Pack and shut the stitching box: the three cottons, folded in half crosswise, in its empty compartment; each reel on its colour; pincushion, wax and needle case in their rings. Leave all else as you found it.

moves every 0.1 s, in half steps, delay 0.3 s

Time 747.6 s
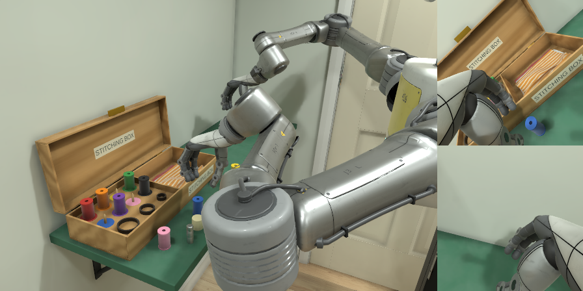C523 R514585536480598498428487568046t513520634i525582636m507582636r488582632e613516568 L492596426490599498587508451039t514477634i524422635m507422635r489421632e507562327

R526496542 L532500570500498500500
R516496525500498500500 L532502570e482506592
R508496509 L534500571501498498500
R504498501 L535500570
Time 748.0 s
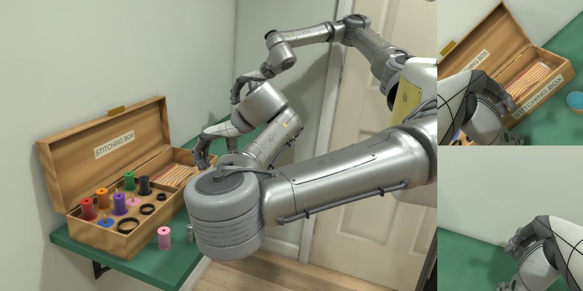C523 R522584550480598499425486564047t513519634i525582636m507582636r488583632e629516570 L499597442491600498588507452039t514477634i524422635m507422635r489421632e501566346

L535500570500498500500e494494591
L533500568500498500500e492470582
L532508567e496466578
L530516563e499466570
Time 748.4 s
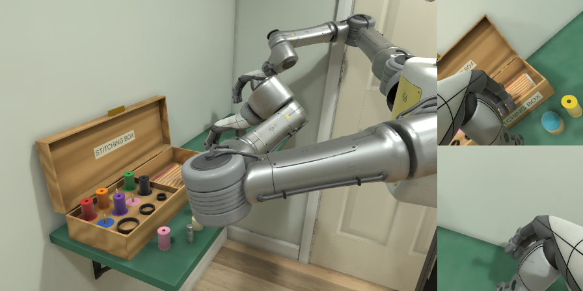C523 R523584552481598498424486564047t513519634i525582636m507582636r488583632e631516570 L506597458492600498588506454039t514477634i524422635m507422635r489421632e499566366

L527520553e504484558
L521520541e508504546
L517520528e507512530
L511518516
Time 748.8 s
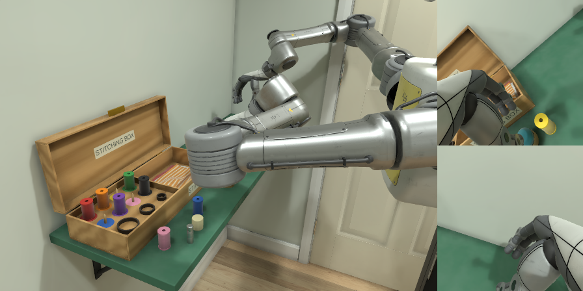C523 R523584552480598498424486564047t513519634i525582636m507582636r488583632e631516570 L512600471492600498589506454039t514477634i524422635m507422635r489421632e499560381

L505524506
L503532500
L502534497
L502532497
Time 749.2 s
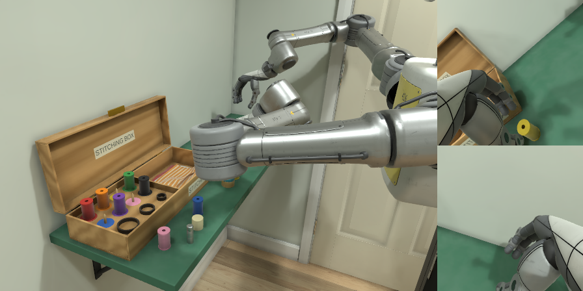C523 R523584552480598498424486564047t513519634i525582636m507582636r488583632e631516570 L515605476492600498589506454039t514477634i524422635m507422635r489421632e500562386

L501526498
L500522497
L500516497
L500510497
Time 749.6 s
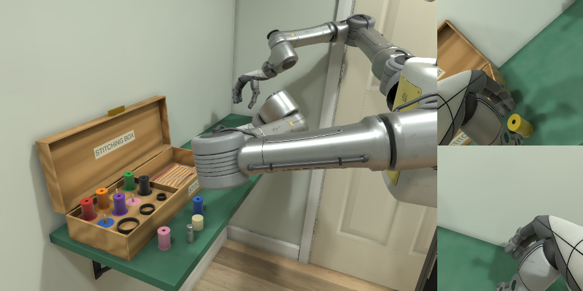C523 R523584552480598498424486564047t513519634i525582636m507582636r488583632e631516570 L515612476492600498589506454039t514477634i524422635m507422635r489421632e501567386

hold
hold
hold
L502498497
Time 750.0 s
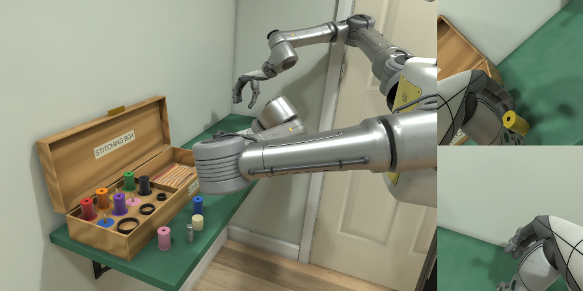C523 R523584552480598498424486564047t513519634i525582636m507582636r488583632e631516570 L515615476492600498589506454039t514477634i524422635m507422635r489421632e501569385

hold
R499496494 L501498496
L501498496
L501498496
R501498496
hold
R502498497 Lt500498500i500501500m500501500r500502500
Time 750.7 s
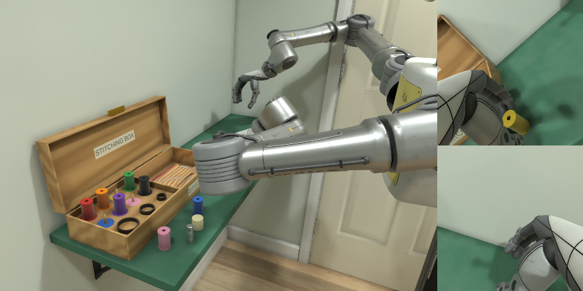C523 R523584551480598498424486564047t513519634i525582636m507582636r488583632e630516570 L515615476492600498589506454039t514477634i524422635m507422635r489421632e501569385

Lt500497500m499500500
L500498500t501493499i500503500m500502500r500504500
Lt500498500m500502500
L499500502i501500500m500499500
Lt500496500i500502500m500501500r500503500
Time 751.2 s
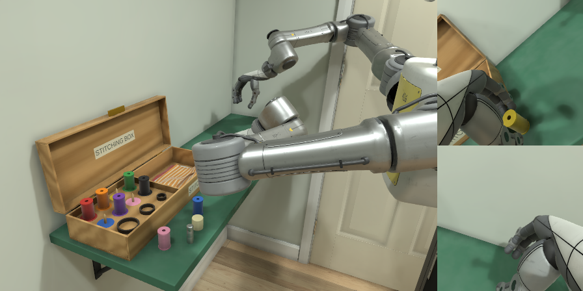C523 R523584551480598498424486564047t513519634i525582636m507582636r488583632e630516570 L514615476492600498589506454034t515474634i524423635m506423635r489424632e501569385

L501498498t500499500i500501500
Lt500497500i500504500m500505500r500505500
Lt501496500i500505500m500507500r500506500
Li500505500m500505500
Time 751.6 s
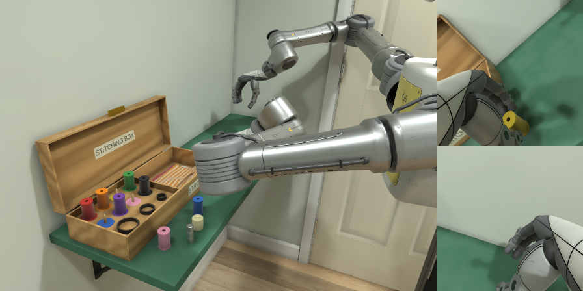C523 R523584551480598498424486564047t513519634i525582636m507582636r488583632e630516570 L514615476492600498589506454030t515471634i525425635m507424635r489428632e501569385

Lt501496500i500505500m500505500
Lt500498500i500501500m500501500r500501500
Lt500494498i500502499m500501499
Lt501489496i499504498m500502498
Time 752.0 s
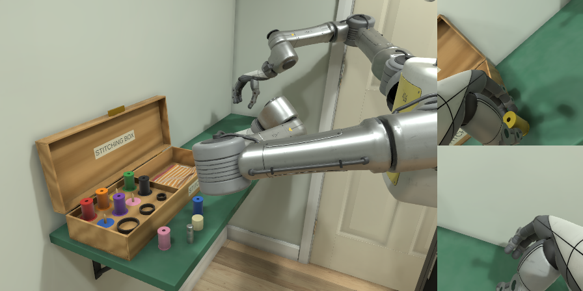C523 R523584551480598498424486564047t513519634i525582636m507582636r488583632e630516570 L514615476492600498589506454023t515469634i525430636m507429636r489433632e501569385

Lt501489496i499505498m500503498
Lt501490498i499506499m500505499r500501500
Lt500495499i500505499m500504499
Lt500495499
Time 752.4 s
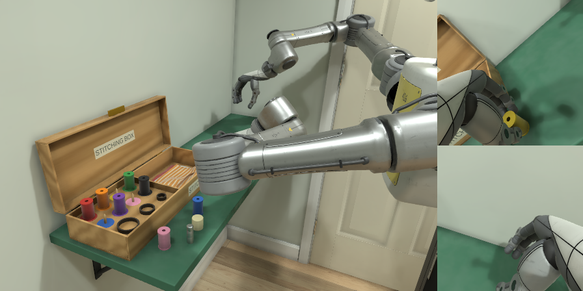C523 R523584551480598498424486564047t513519634i525582636m507582636r488583632e630516570 L514615476492600498589506454021t516467633i525430635m507429635r489434632e501569385

Lt500493498
Lt500493498i499503499m500503499
hold
L501488498e498488503
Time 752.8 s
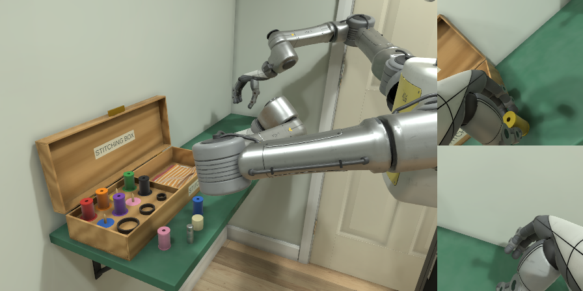C523 R523584551480598498424486564047t513519634i525582636m507582636r488583632e630516570 L514615476492600498589506454021t516468634i525431635m507429635r489435632e501569385

L501476498e496484502
L502460497e495476504
L499448494e493470500
L491438486e490462490
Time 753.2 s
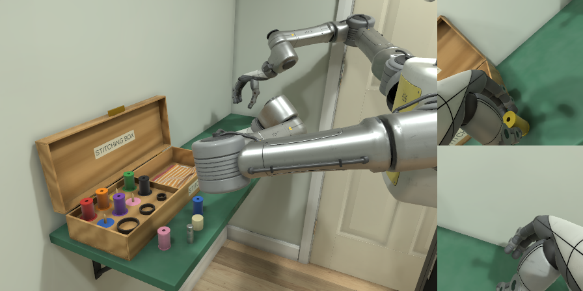C523 R523584551480598498424486564047t513519634i525582636m507582636r488583632e630516570 L514613476492600498589506454021t516468634i525430635m507429635r489435632e501567385

L481434475
L473436467
L469438461
L462450458
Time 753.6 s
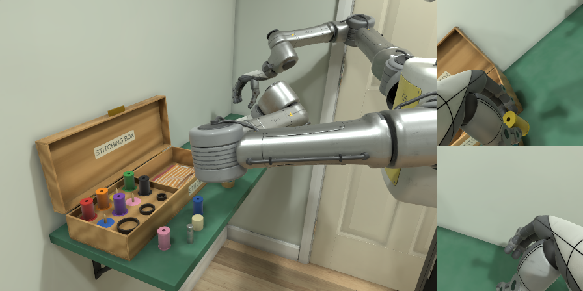C523 R523584551480598498424486564047t513519634i525582636m507582636r488583632e630516570 L512601474492600498589506454021t516468634i525430635m507429635r489435632e499560383

L457462457
L448476456500498500500
L442488454t500493498i500504499e499488436
L438496450t500492498e501490436
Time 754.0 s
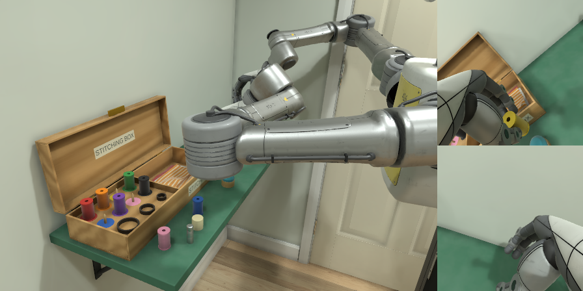C523 R523584551480598498424486564047t513519634i525582636m507582636r488583632e630516570 L504591466492600498589506454021t516468634i525430635m507429635r489435632e497553372

L438498450t500491498i499505499e504494432
L439496451t500490498i499506499m500504499e506494436
L439496451t500490498
L439498451500498500500t500490498
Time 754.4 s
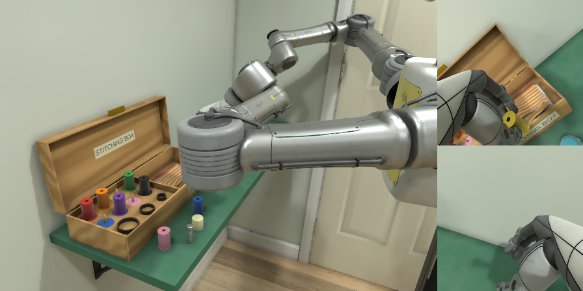C523 R523584551481598498424486564047t513519634i525582636m507582636r488583632e630516570 L491589456492600498589506455021t516467634i525430635m507429635r489435632e497551358

L439496451t500490497
L439496451t500490497
L438498450t500490497
L439496451t500490497
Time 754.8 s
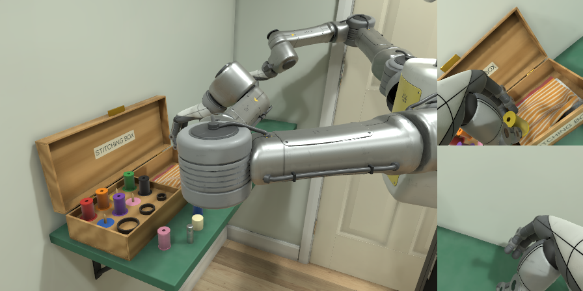C523 R523584551480598498424486564047t513519634i525582636m507582636r488583632e630516570 L477589446493600498589506455021t516467634i525431636m507429635r489435632e499550346

L439496451t500490497
L439498451t500490497e511490466
L438498453t500491497
L436496456502498501500t500491497
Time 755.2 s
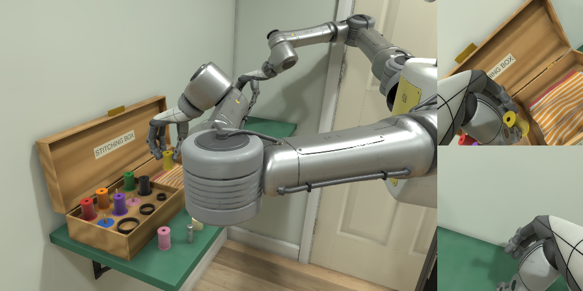C523 R523584551480598498424486564047t513519634i525582636m507582636r488583632e630516570 L464588436493600498589506455021t516467634i525431636m507429635r489435632e501549336

L436500461t500490498
L434504475t500490498
L434508487t500490498
L445516496t500490497
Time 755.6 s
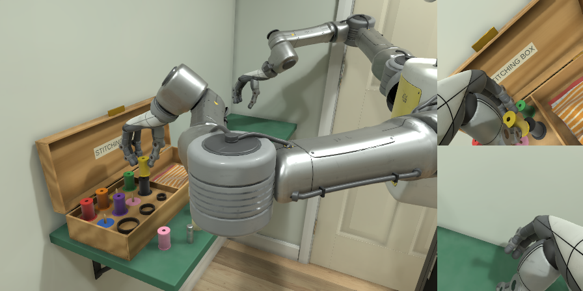C523 R523584551480598498424486564047t513519634i525582636m507582636r488583632e630516570 L450589427493600498590506456021t516467634i525431636m507429635r489435632e503547331

L460522500t500490497
L477524500t500490497
L490518500t500491497
L497510498t500492498i499505498
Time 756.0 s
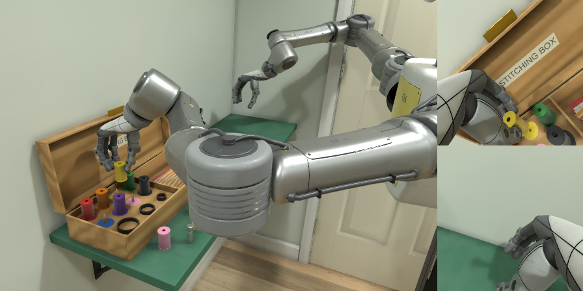C523 R523584551481598498424486564047t513519634i525582636m507582636r488583632e630516570 L438592426493600498590506456021t516467634i525431636m507429635r489435632e502550334

Lt500494499i500504499m500503499
Lt500494499
Lt500493499i500503499
Lt500493498i499503499
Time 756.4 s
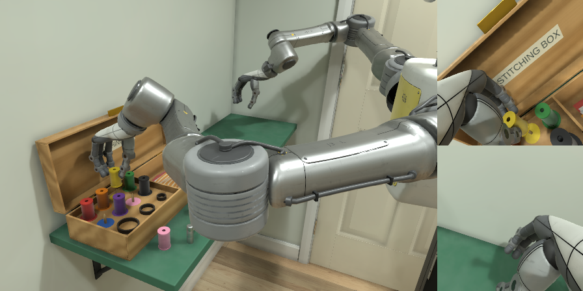C523 R523584551480598498424486564047t513519634i525582636m507582636r488583632e630516570 L436595426492600498590506456021t516468634i525431635m507429635r489435632e502551334

L501502498t500493498
L500504500t500493498
L500506500t500493498
L503508500t500493499
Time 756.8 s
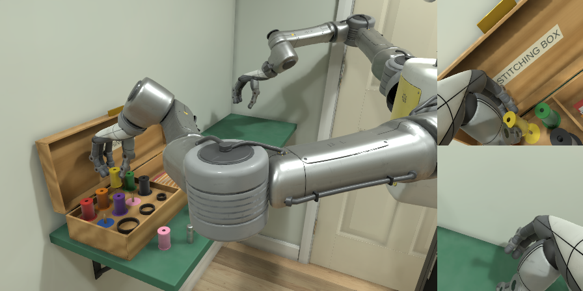C523 R523584551480598498424486564047t513519634i525582636m507582636r488583632e630516570 L436595426492600499590506456021t516468634i525431635m507429635r489435632e502552334

L503508500t500493499
L501508498t500493498e497500508
L501510498t500493498
L502508497t500493498
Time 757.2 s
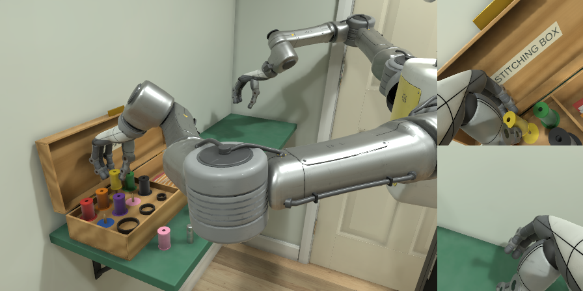C523 R523584551480598498424486564047t513519634i525582636m507582636r488583632e630516570 L436597426492600499590506456021t516468634i525431635m507429635r489435632e502553335

L504508498t500493498
L501508498t500493498
L501510498t500493498
L501508498t500493499
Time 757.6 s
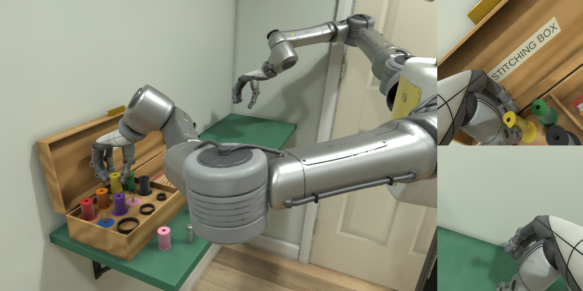C523 R523584551480598498424486564047t513519634i525582636m507582636r488583632e630516570 L436599426492600498590506456021t516468634i525431635m507429635r489435632e502553335

L501508498t500493499
L501508498t500493499
L501508498t500493498
L501508498t500493498
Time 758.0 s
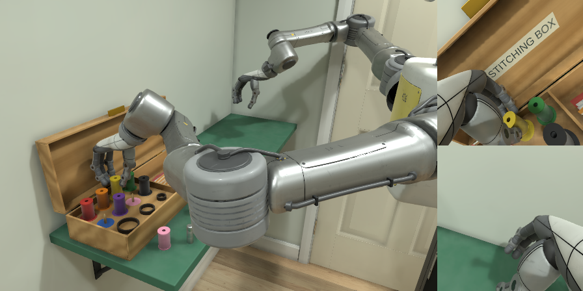C523 R523584551480598498424486564047t513519634i525582636m507582636r488583632e630516570 L436602426492600499590506456021t516468634i525431635m507429635r489435632e502555335

Lt500493498
Lt500493498
Lt500493498
Lt500493498
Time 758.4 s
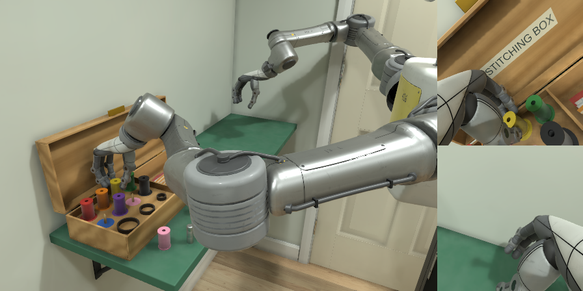C523 R523584551480598498424486564047t513519634i525582636m507582636r488583632e630516570 L436603426492600499590506456021t516468634i525431635m507429635r489435632e503556335

Lt500495499i500503499
Lt500498500i500501500m500501500
Lt500501500i500499500m500499500
Lr500499500
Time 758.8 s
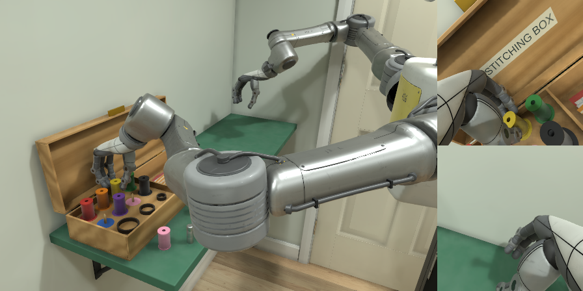C523 R523584551480598498424486564047t513519634i525582636m507582636r488583632e630516570 L436603426492600499590506456022t516468634i525431635m507429635r489435632e503556335

Lt500501500i500499500m500499500r500498500
Li500499500m500499500r500498500
Lt500502500i500497500m500497500r500497500
Lt499503500i500497500m500497500r500496500
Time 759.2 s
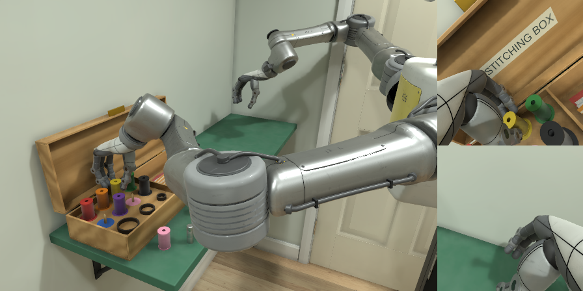C523 R523584551480598498424486564047t513519634i525582636m507582636r488583632e630516570 L436603426492600499590506456025t515470634i525429635m507428635r489434632e503556335

Lr500494500
Lt500502500i500499500r500493500
Li500499500r500496500
L502496497
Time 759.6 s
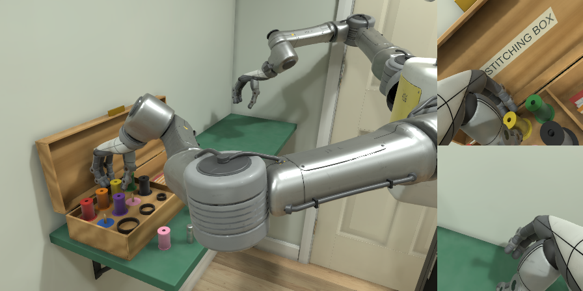C523 R523584551480598498424486564047t513519634i525582636m507582636r488583632e630516570 L436603426492600499590506456030t515472634i525426635m507425636r489429632e503556335

L502492497
L501484498
L503474500
L503464500
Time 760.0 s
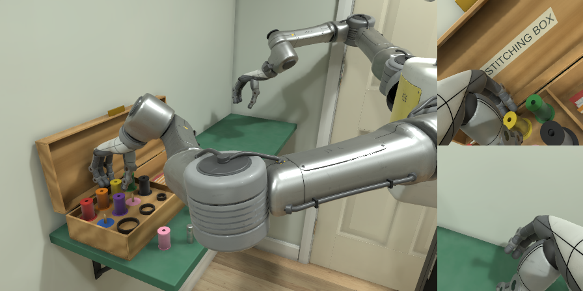C523 R523584551480598498424486564047t513519634i525582636m507582636r488583632e630516570 L436603426492600499590506456032t515473634i525425635m507425636r489425632e503555335

L503458500
L501470498
hold
hold
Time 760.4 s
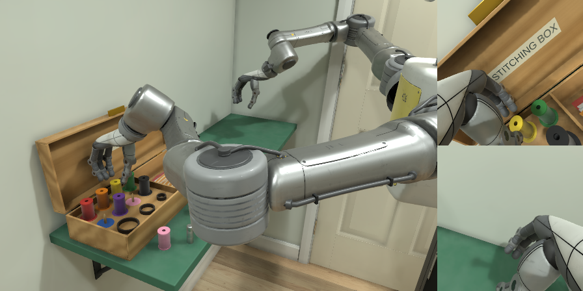C523 R523584551480598498424486564047t513519634i525582636m507582636r488583632e630516570 L436596426492600499590507456032t515473634i525425635m507425636r489425632e502552335

hold
L510496493t500501500
L523492487i500499500r500499500
L534488478
L541486473500502500500t500501500m500499500e513486467
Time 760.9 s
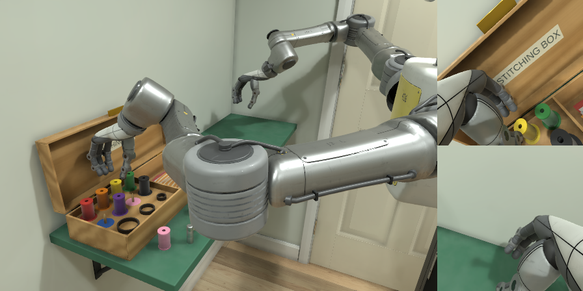C523 R523584551481598498424486564047t513519634i525582636m507582636r488583632e630516570 L436595426492600499590506456032t515473634i525425635m507425636r489425632e502551334

L542488472498508499500
L539492472497516500500
L531498473499526502500
L525500474499532504500i500499500r500499499
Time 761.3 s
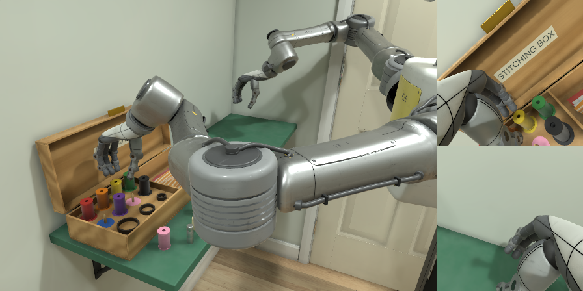C523 R523584551480598498424486564047t513519634i525582636m507582636r488583632e630516570 L443593422492600499589507455033t514474634i525424635m507424636r489424632e505549327

L521502476499532504500
L521504476498532503500r500499500
L521502476498532503500
L521502476498534503500t500501500m500499500
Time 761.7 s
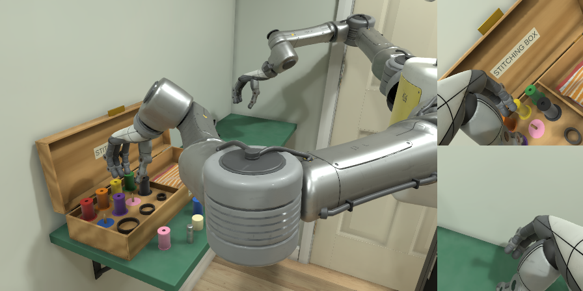C523 R523584551480598498424486564047t513519634i525582636m507582636r488583632e630516570 L449593416488599499579508439034t514474634i525424635m507424636r489423631e510547317

L521502476498534503500
L521502476499532504500
L521502476499532504500
L521502476498532503500t500501500
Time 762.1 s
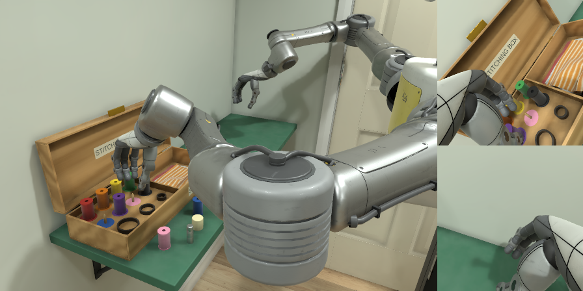C523 R523584551480598498424486564047t513519634i525582636m507582636r488583632e630516570 L453593411485599500561509421035t514475634i525423635m507423636r489423631e515544310

L523502477498532503500
L521502479498532503500
L521502479498532503500
L521502476498534503500i500499500r500499500e513480487
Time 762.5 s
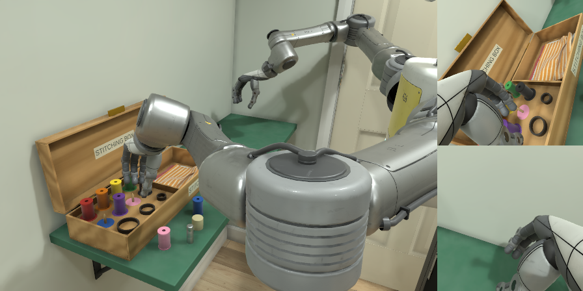C523 R523584551480598498424486564047t513519634i525582636m507582636r488583632e630516570 L457594407482598502540509409036t514476634i525423635m507423636r489423631e519540305

L521502476498534503500e510484490
L521502476498532503500e506490495
L521504476498532503500e506496495
L520502477498532503500t500501500m500499500
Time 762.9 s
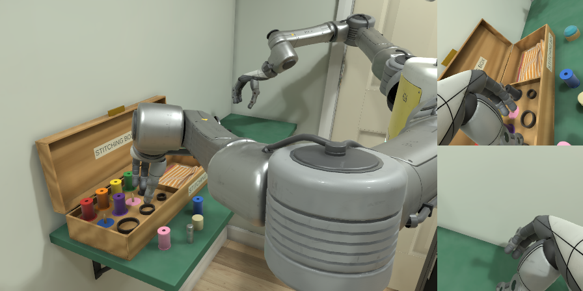C523 R523584551480598498424486564047t513519634i525582636m507582636r488583632e630515570 L461595402480598505516509402037t514476634i525423635m507423636r489422631e523536301

L520502477498532503500
L520502477498534503500
L520508480498534503500
L518514483499532502500
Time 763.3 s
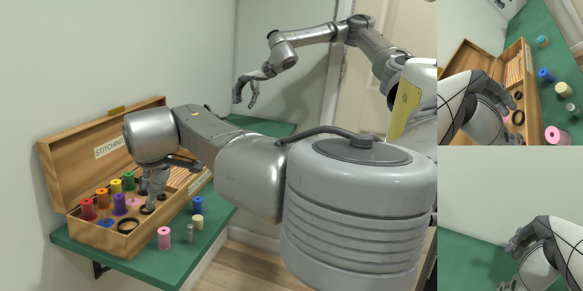C523 R523584551481598498424486564047t513519634i525582636m507582636r488583632e630516570 L465596397478597509492507401037t514476634i525422635m507422636r489422631e525536299

L514522488499532502500
L509526492500532503500
L509524494500528503500
L506518495500524503500
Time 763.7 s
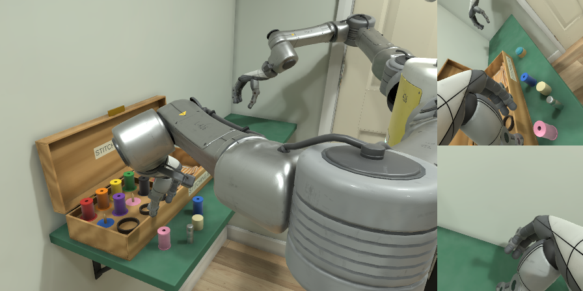C523 R523584551480598498424486564047t513519634i525582636m507582636r488583632e630516570 L469598394478597514468506405038t514477634i525422635m507422636r489422631e525538299

L505514496500516500500
L504508498500510500500
hold
L503500500
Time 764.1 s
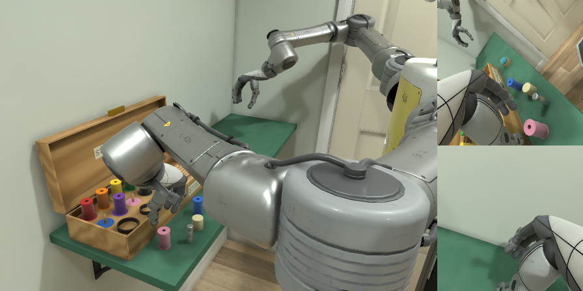C523 R523584551481598498424486564047t513519634i525582636m507582636r488583632e630516570 L471603393479596519450506414038t514477634i525422635m507422636r489422631e523542300

hold
hold
hold
hold
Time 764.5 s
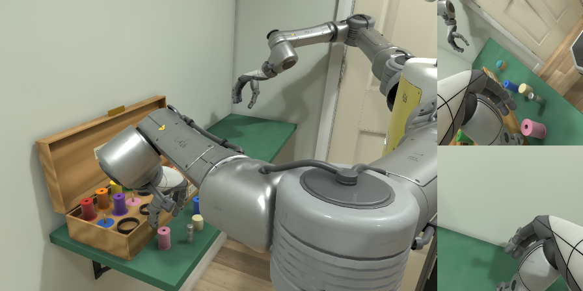C523 R523584551480598498424486564047t513519634i525582636m507582636r488583632e630516570 L471604393480596519447506415038t514477634i525422635m507422636r489422631e523543300

hold
L502498501
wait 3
L501506496
L499516494e494502505
L501522496
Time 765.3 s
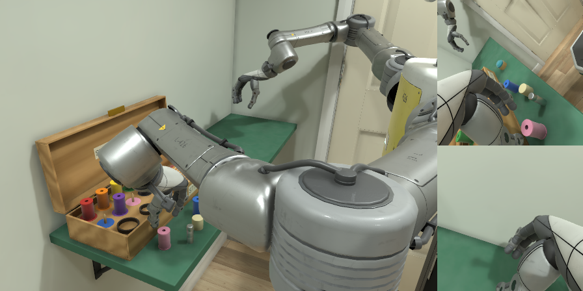C523 R523584551481598498424486564047t513519634i525582636m507582636r488583632e630516570 L471604393480596519447506415038t514477634i525422635m507422636r489422631e523543301

L501524498
L503528500
L503526500
L503522500
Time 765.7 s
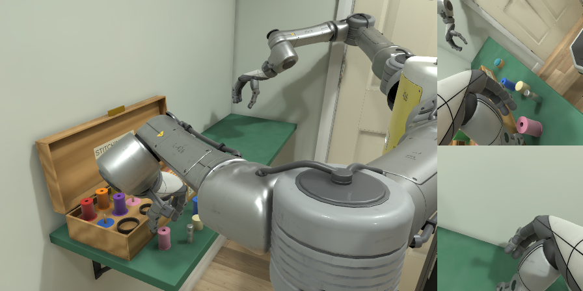C523 R523584551480598498424486564047t513519634i525582636m507582636r488583632e630516570 L470609392480596519447506415038t514477634i525422635m507422636r489422631e523544301

L503518500
L501512498
L501508498
hold
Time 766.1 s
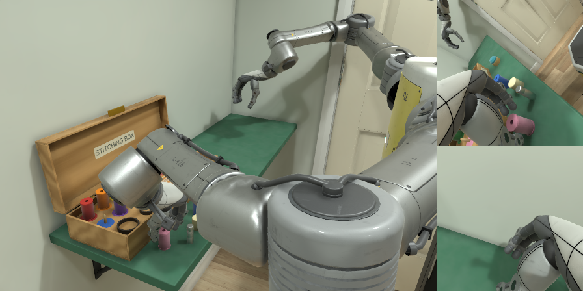C523 R523584551480598498424486564047t513519634i525582636m507582636r488583632e630516570 L471614393480596519447506415038t514477634i525422635m507422636r489422631e522547301

hold
hold
Lt500498500i500501500m500501500r500502500
Lt500494499i499503499m500502499
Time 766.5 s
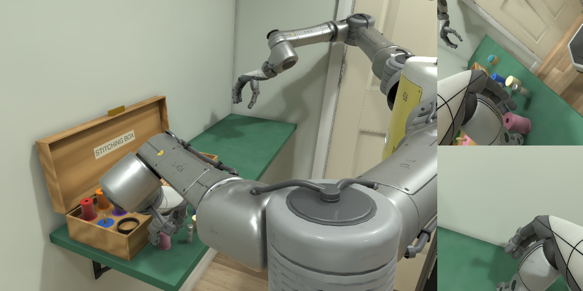C523 R523584551480598498424486564047t513519634i525582636m507582636r488583632e630516570 L471615392480596519447506415038t514477634i525422635m507422636r489422631e522547301

Lt500499500i500501500m500502500
Lm500501500r500503500
Lt500497500i500501500m500501500
Lt500499500i500501500m500502500r500501500
Lm500501500r500501500
Lt500496499i500503499m500502499
